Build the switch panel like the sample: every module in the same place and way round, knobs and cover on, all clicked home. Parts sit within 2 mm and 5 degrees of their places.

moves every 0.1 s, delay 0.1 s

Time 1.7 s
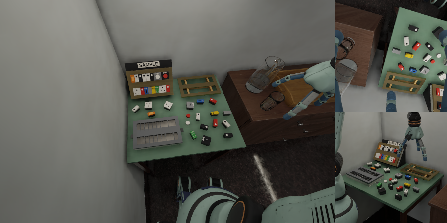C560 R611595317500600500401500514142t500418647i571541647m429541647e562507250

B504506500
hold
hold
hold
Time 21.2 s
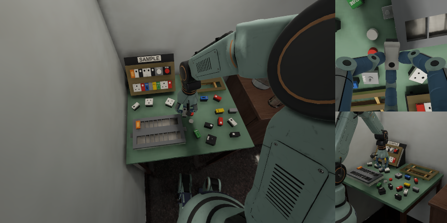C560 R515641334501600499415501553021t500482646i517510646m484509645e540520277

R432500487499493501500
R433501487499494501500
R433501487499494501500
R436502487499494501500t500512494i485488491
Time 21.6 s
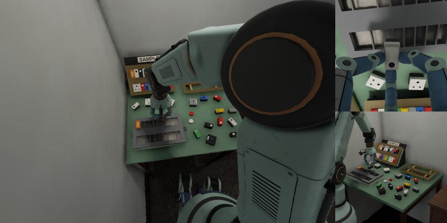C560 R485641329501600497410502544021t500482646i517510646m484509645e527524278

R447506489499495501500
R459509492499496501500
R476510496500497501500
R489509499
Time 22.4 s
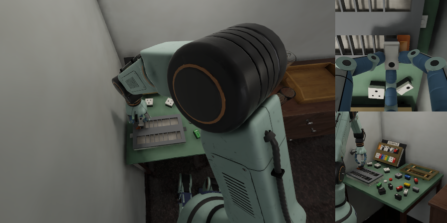C560 R466646325500600497408501538021t500482646i517510646m485509645e516530280

R500503500498500500500
R500505501497500499500
R500505502496500499500
R500505501496500499500i485487491
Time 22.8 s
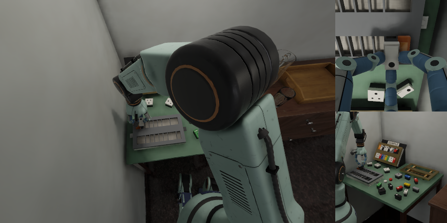C560 R466647325501600494408503538021t500482646i517510646m485509645e515531281

R500506501496500499500
R501506500497500499500
R500506501t500511495i487489493m510493495
R500505501t500509496i490491494m507495497
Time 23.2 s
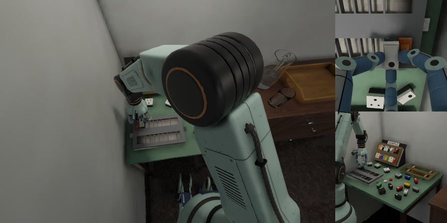C560 R467649325502599489408506538021t500482646i517509646m485509645e514534283

R500503501
R501502500503500500500
R501503498508500501500
R501504496511500501500
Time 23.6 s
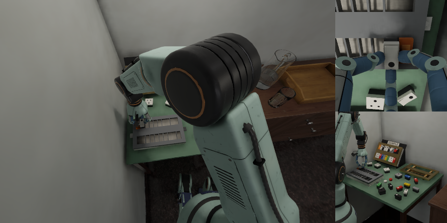C560 R467651326502600494408504539021t500482646i517509646m484509646e514534283

R500502496508500501500
Rt501511495i488490493m509494495
Rt501513495i487489493m511493494
Rt501514494i485488492m513492493
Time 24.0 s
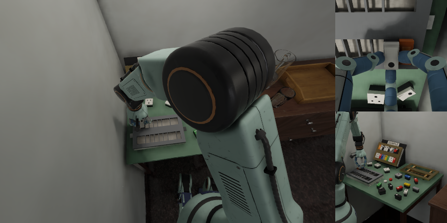C560 R466652325501600501408500539021t500482646i517509645m484508645e514532280

R500500500t501514494i485488491
Rt501514493
Rt501514493
hold
Rt501513494i486488492m512492494
Rt500506497i493494496m506496497
Rt500499500i500500501m499500500
Rt500498500i502501500m498501500
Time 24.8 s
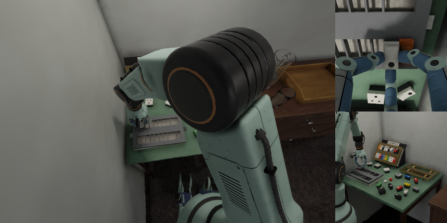C560 R466651325501600501408500539022t500481646i517509646m484508646e514532281

Rt500496500i504502500m496502500
Rt500494500i506503500m494504500
Rt500493500i506504500
Rt500496501i503502501m496503501
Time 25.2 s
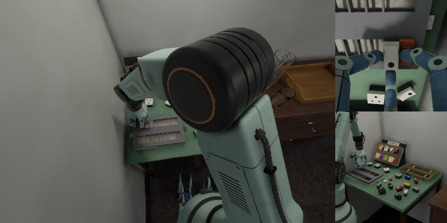C560 R467652325501600501408500539033t500476646i522512646m479511646e514532281

hold
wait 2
R500498500t500502500i498499500m501500500
R500491500t500506500i495497500m504498500
R501484499500498500500t500506500
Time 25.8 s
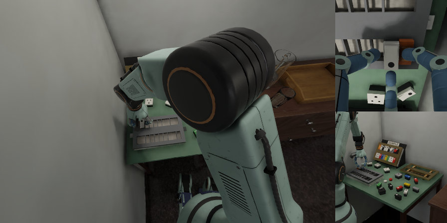C560 R467651325501600501408500539037t500474647i523513647m477513646e515531280

R503486497497486500500t500506499i495497499m504498500
R505493496495472501500t500504500i495498500m504498500
R505500497494466501500t500502499i498499499m501499499
R505503496494467501500t500505498i494497497m506497497
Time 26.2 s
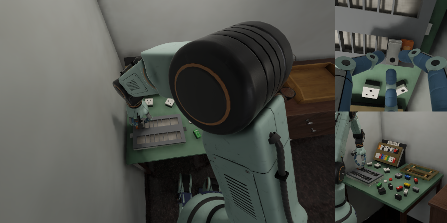C560 R468646324500600498402501519025t500480647i518510647m481511647e517529279

R503505497496479501500t500501500i499499500m502499500
R501507499t500504498i494497498m505497498
R500509500t500508496i490494495m510494495
R500511500t500513494i484491491m515491492
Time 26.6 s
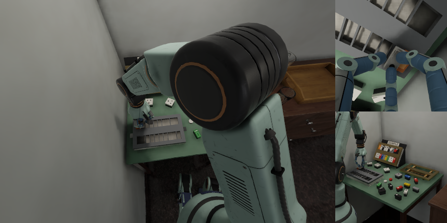C560 R469648323501600492401500487018t500483646i514508645m485509645e516531281

R500513500i488493493m511494494
R500513500t500491504i510506506m491506506
R501516500i513509508m488509508
R501519499t500492504i514511510m486510510
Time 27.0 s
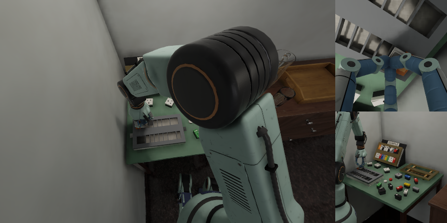C560 R469651323500600493401499487000t500490643i506502639m494502639e515532282

R500515500i515510509m486509509
R500511499i516510508m485509508
Ri517511509m483510509
Ri518511509m482511509
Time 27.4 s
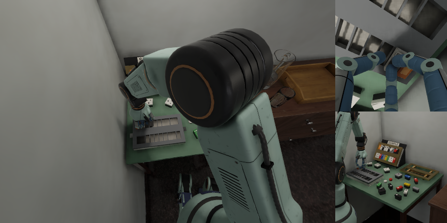C560 R469653323500600493401499487010t500482647i509506642m492505642e515533283

R499510499t500494500i525515509m474514509
R499504498t500489499i534520507m466519507
R500496498i537521506m463520506
R503492499500504499500t500494500i533519504m467519504
R510490500500509499500i505502499m478512500
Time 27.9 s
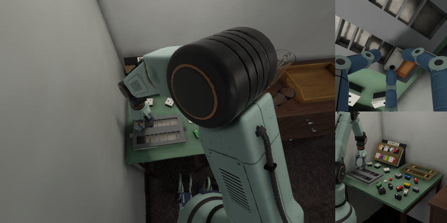C560 R469651323500600492401499488059t500472646i538522650m465520649e516531281

R525489500500520500500i487492498m508495499
R540491500501533500500i482489497m518489497
R551495499501543499500m519489498
R558498499501549499500
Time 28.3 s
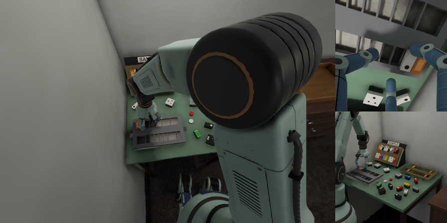C560 R479647323498600493401500517056t500470647i532519648m464521648e523526279

R562499499501552498500
R563500499501553498500
R562500499501552498500
R561500499501552497500
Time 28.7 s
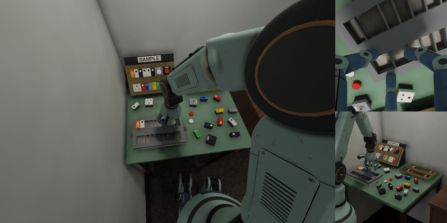C560 R509647322495600497448500586044t500470647i526515647m474515647e540518273

R562500499500552497500
R561500500500552497500
R561500500499552497500
R560502500499550498500
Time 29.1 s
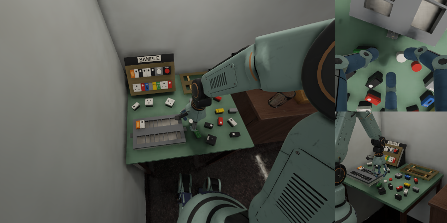C560 R532647322497600500514500599044t500470647i526515646m474515647e547516271

R551507500499542498500
R538512500499532498500
R522514500500519498500
R510512500500509498500
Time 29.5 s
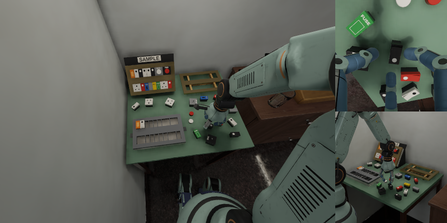C560 R554649322499600500570501571044t500470647i526515646m474515647e554516272

R503507500
hold
hold
hold
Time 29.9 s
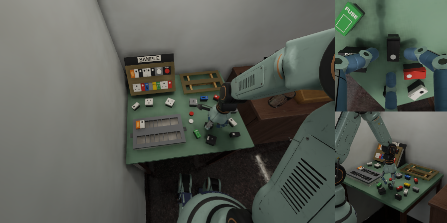C560 R557653321500600500576500565044t500470647i526515646m474515647e555518274

R498505502t500505500i496498500m505497500
R498510504
R499512503t500505500i496498500m505497500
R499512501t500505500i496497500m505497500
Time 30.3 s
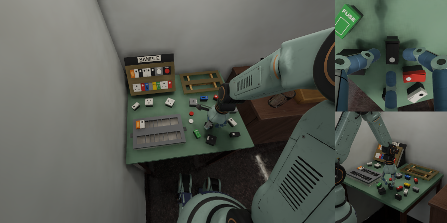C560 R556655322500600500576500565037t500474647i524514647m477513647e555519276

R500507500t500505500i496497500m505497500
R500502500t500505500i496497500m505497500
Rt500505500i496498500m505497500
Rt500503500i496498500
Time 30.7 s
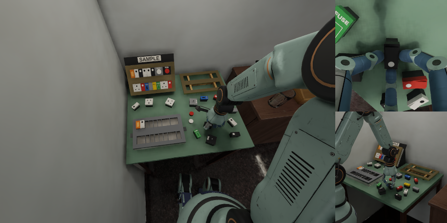C560 R556658323500600500576500565026t500480647i519511647m482510647e555521279

Rt500504498i495497498m506497497
Rt500509495i489494494m512493493
R500499500t500514493i483490490m518490489
R500491500t500514493i483490490m517490490
